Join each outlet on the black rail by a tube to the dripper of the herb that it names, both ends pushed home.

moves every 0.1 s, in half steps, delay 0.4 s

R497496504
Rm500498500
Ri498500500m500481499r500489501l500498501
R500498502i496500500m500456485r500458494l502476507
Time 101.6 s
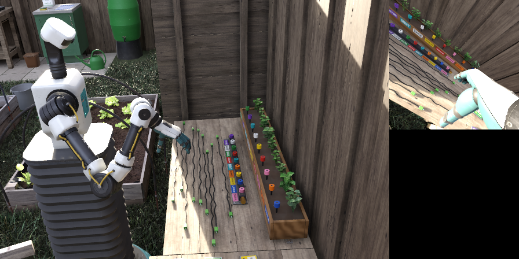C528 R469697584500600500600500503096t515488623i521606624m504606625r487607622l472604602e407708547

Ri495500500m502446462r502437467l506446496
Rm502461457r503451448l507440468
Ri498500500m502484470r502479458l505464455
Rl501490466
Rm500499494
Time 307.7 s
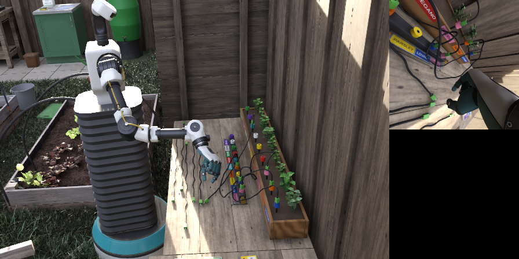C528 R502744586472585455586500448011t515528624i515565625m506544574r490540566l478539559e416701642

hold
hold
hold
R504514503
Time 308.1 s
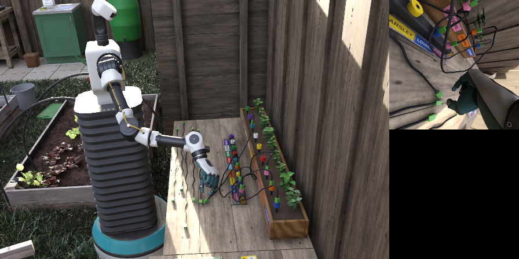C528 R500751583472585455585500447011t515528624i515565625m506544574r490540566l478539559e417703644

R507532504
R509542504
R506536501
R500528500
R498518502
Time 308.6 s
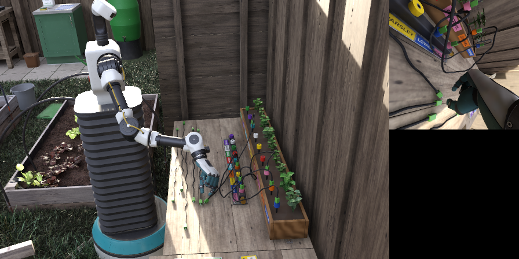C528 R500753583472585455585500447011t515528624i515565625m506544574r490540566l478539559e419704647

R496508501t500501500
R498500502
hold
hold
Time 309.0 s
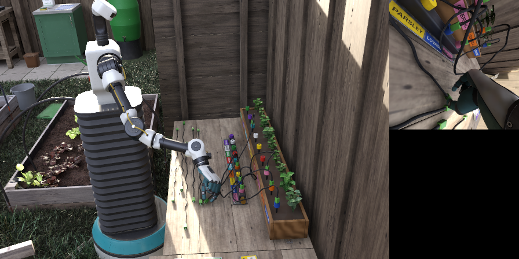C528 R502761583472585455585501447011t515528624i515565625m506544574r490540566l478539559e422706651

hold
R498496502t500505500i501496500
R496496499
Rt499505500i500496500
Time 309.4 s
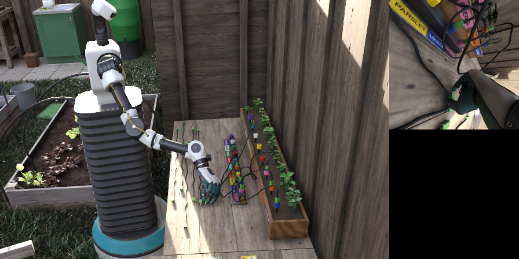C528 R501762582472585455585500447010t515529624i515565625m506544574r490540566l478539559e422706651

Rt500505500i500496500
Rt500505500i500496500
Rt501505498i501495498
Rt501515494i502486494m500500498r500501498l501500498
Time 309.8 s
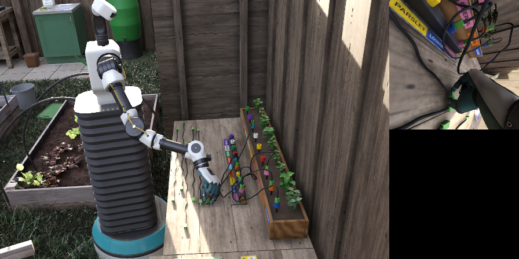C528 R501762582472585455585500447005t515533624i516562625m506544574r490540566l478539559e422706651

R498492502t502524489i504477489m500500497r500500497
R499474504t503527488i505476489m500500497r500500497l501501497
R501452506t503525489i502476489m500500497r500500497
R505426515500500498500m500500497r500500497l500500498
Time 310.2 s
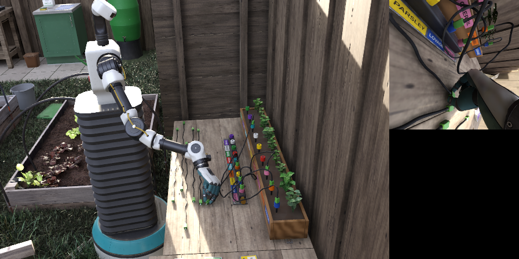C528 R501762582472585455585500447002t515535625i516560625m506544574r490540566l478539559e422706651

R512410529503502496500m500500497r500500497l500500498
R520412543508506489500t505525489m500500497r500500497l500500498
R524426554516512481500
R523446556519516475500m500500497r500501498l500501498
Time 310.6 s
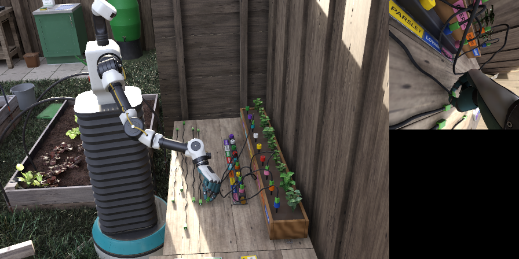C528 R502756583472585455585500447000t514537624i516559624m507544570r490540562l479540556e420704647

R520460551520518473500
R520470549522518474500m500500497r499501498l500501498
R521470547522518474500
R520470549522518474500
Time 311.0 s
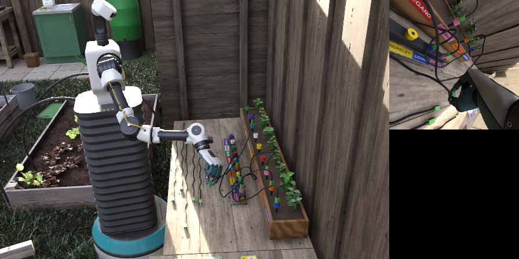C528 R506741592478590463582496443000t515537624i516559624m507544566r491540559l479540553e418700643

R520472551520518473500m500501499r500502499l500501499
R520474551520518473500
R518478551522518474500
R520482551522518474500
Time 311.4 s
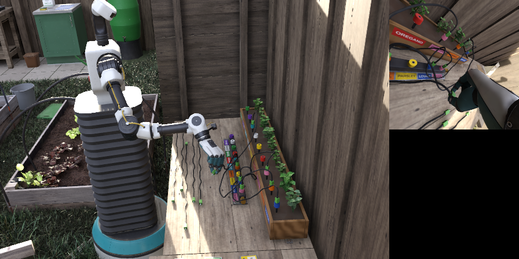C528 R511735602492597479572491432000t515537624i516559624m507544563r490541557l478541551e417699641

R520484549522518474500
R520488549522518472500
R520488551520518472500
R520492551520518473500
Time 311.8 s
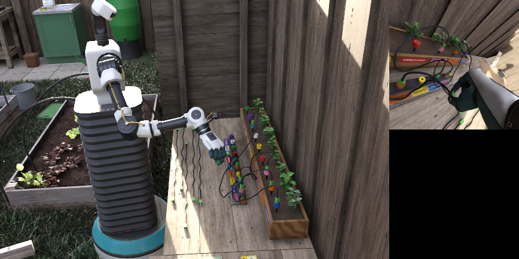C528 R516731613509599493561489421000t516537624i516559624m507545562r490543556l478542551e416699641

R520496551520518473500
R520498551520518473500
R520502553520518472500
R520502553520518472500
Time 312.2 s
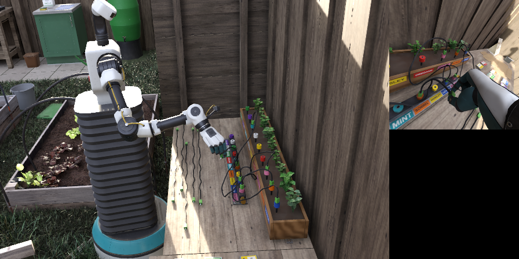C528 R521729623528596505548491413000t516537624i516559624m507545562r490543556l478542551e415703644

R520504551520516473500
R524506552522516474500
R526514550520516473500
R536538544515514479500
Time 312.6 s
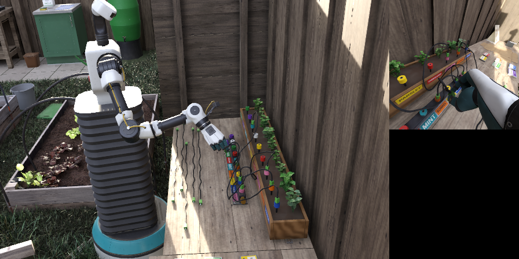C528 R526729634547587514535496406000t517537624i516559624m507545562r490543556l478542551e415709650

R542562533509508488500t500525489
R535564519505504495500
R519550508
R504526503
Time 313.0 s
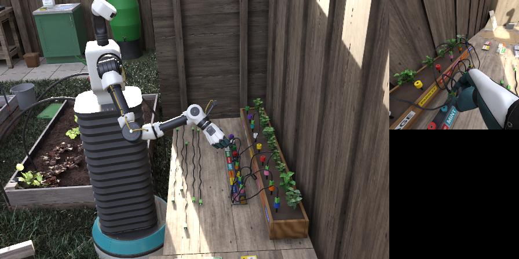C528 R531731644564575519524504403000t517537624i516559624m507545562r490543556l478542551e417717662

R498506502
hold
hold
hold
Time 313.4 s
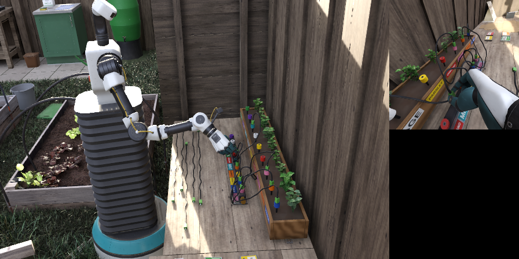C528 R538743647566572519521507402000t516537624i516559624m507545562r490543556l478542551e420720670

R499504504494500499500
R499510506488500498500
R499514506
R499510504496500499500
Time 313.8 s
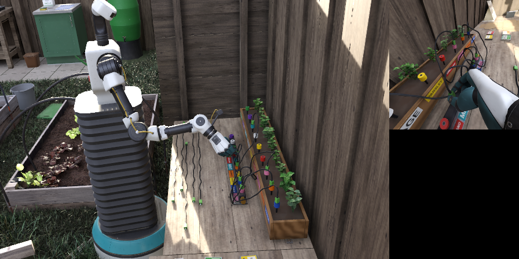C528 R538743647567572519521506402000t516537624i516559624m507545562r490543556l478542551e420720670

R498510502496500499500
R498510502492500498500
R496510501491494496500
R494512501491490492500
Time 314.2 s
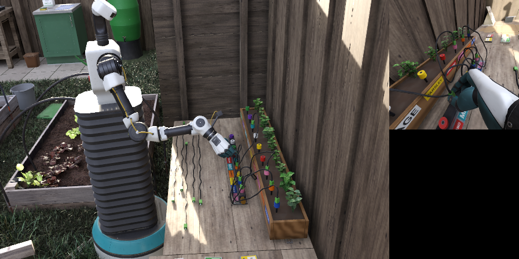C528 R538746648567572515521501402000t516537624i516559624m507545562r490543556l478542551e420721672

R490514498495498485500
R488518498496510479500
R488520500497514475500
R489522502497510475500
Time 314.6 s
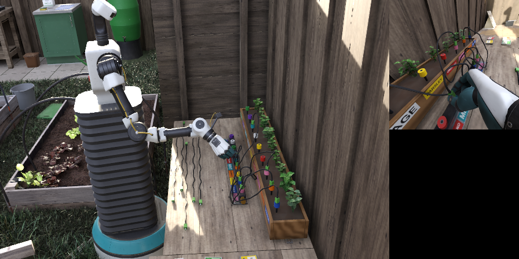C528 R538748648569571514525495403000t517537624i516559624m507545562r490543556l478542551e418722673

R494522501497500485500t497525488
R494520501497492495500
R496518499500492502500
R498516500502496502500t495524489
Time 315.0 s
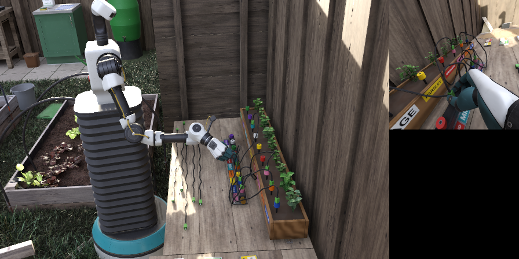C528 R536748647581558507517488402000t519537624i516558624m507545562r490543556l478542551e414724674

hold
hold
R498508500t497512496i502487496
R496500501t501500500i500499500
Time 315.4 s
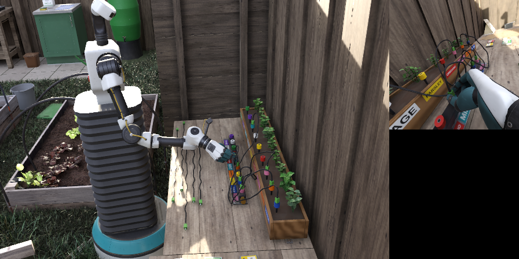C528 R536749647583555510521487403000t520538623i516559624m507545562r490543556l478542551e412724672

R498498500t500498500i500502500
hold
R500490500502500500500
R500484502506500499500
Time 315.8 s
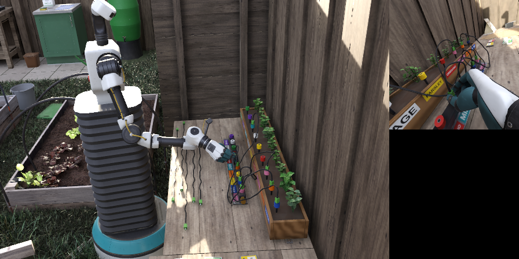C528 R536749647583555510521487403001t520537624i516560625m507545562r490543556l478542551e412724672

R500476500513500499500
R500474500515500497500
R500472500515500499500
R500478500513500499500
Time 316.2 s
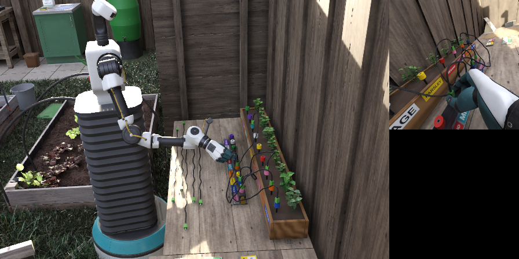C528 R536748647582555512521490403003t520535624i516561625m507545562r490543556l478542551e411724671

Rt498497500m500499504r500499504l500498503
R500494502t497496501i499501501l500499503
Rt496496501m500499508r500498507l501498506
R500496502m500500505r500500504l501499503
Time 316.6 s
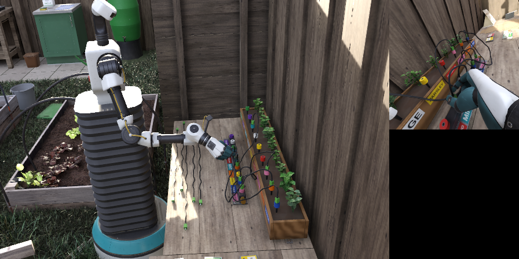C528 R536744647583553517521499402003t520535623i516561625m507545562r490543556l478542551e411723669

Rr500501503
R496498501t499505500i501494500m499500504r500499504l500499504
R492500500
R492500500t500505500i501494500
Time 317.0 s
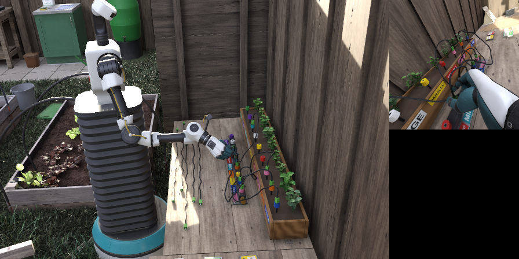C528 R536743647583553518521500402007t516531624i515563626m507543570r490541563l479540556e411723668

Rt500505500i501494500
R498496502t500504500i501494500
Rt500501500i500495499
R500498502t500510497i501489496m500500499r500500499l501501499
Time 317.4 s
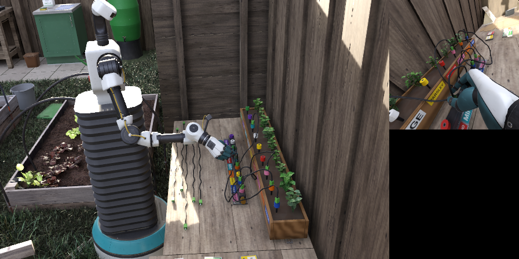C528 R535744647583553517521500402000t515536624i516557626m506543574r490540566l478539560e410723668

R502500502t501518494i502482493m500500497r500500497l501500497
R504504503t502524491i504478490l501500497
R504510503t502526490i504478490m501500497r500500497l501500497
R504512503t502525491m501500497r500500497l501500497
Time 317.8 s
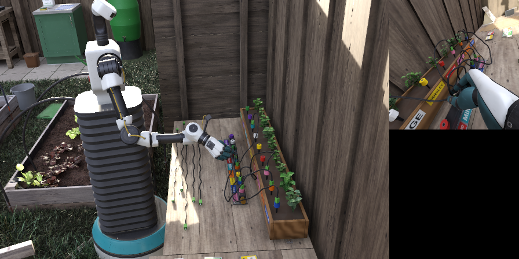C528 R535744647583553517521500402000t515535625i516553626m506543574r490540566l479539560e410723668

R502510502502500502500m500500497r500500497
Rm500500497r500500497l500500498
hold
Rm500500497r500501497l500501498
